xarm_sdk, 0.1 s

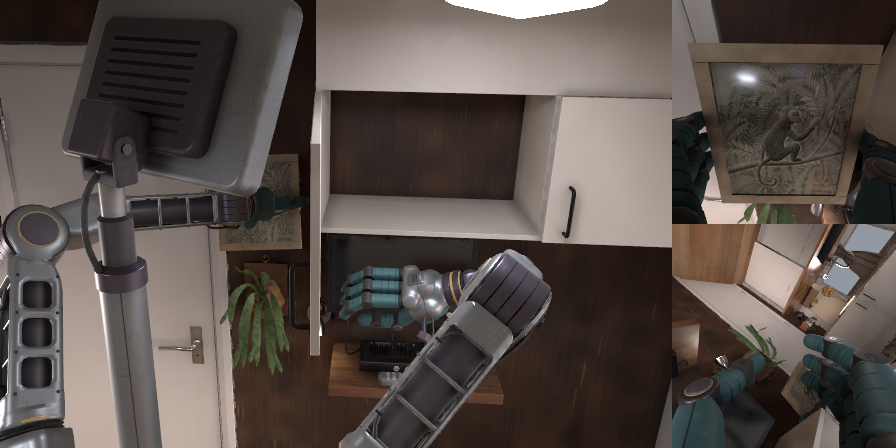R 703 -264 1414, 25 89 -39, -44 46 77, 64, tips 0 -48 232, 37 45 234, 0 45 234, -37 45 234. L 1017 43 1578, 96 0 -29, 3 -100 7, 202, tips 0 134 222, 37 -131 225, 0 -131 225, -37 -132 225. Camera -634 -286 2128, 94 6 -34, 7 -100 1
right.set_servo_cartesian([702.9, -263.6, 1413.5, 116.7, 30.0, 178.7])
right.set_gripper_position(270)
right.move_thumb(0.0, -47.6, 231.7)
right.move_index(36.8, 44.7, 234.4)
right.move_middle(0.0, 44.7, 234.4)
right.move_ring(-36.8, 44.7, 234.4)
left.set_servo_cartesian([1017.2, 43.2, 1578.0, 166.6, -72.9, 14.3])
left.set_gripper_position(850)
left.move_thumb(0.0, 133.8, 222.2)
left.move_index(36.8, -131.0, 224.8)
left.move_middle(0.0, -131.3, 224.7)
left.move_ring(-36.8, -131.6, 224.7)

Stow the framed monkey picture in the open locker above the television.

right.set_servo_cartesian([703.6, -263.2, 1413.3, 116.8, 30.0, 178.6])
right.move_thumb(0.0, -47.5, 231.8)
right.move_index(36.9, 45.2, 234.4)
right.move_middle(0.0, 45.2, 234.4)
right.move_ring(-36.9, 45.2, 234.4)
left.set_servo_cartesian([976.9, 53.1, 1541.3, 172.1, -64.7, 7.0])
left.move_thumb(0.0, 116.0, 230.6)
left.move_index(36.9, -121.3, 229.1)
left.move_middle(0.0, -121.4, 229.1)
left.move_ring(-36.9, -120.8, 229.0)
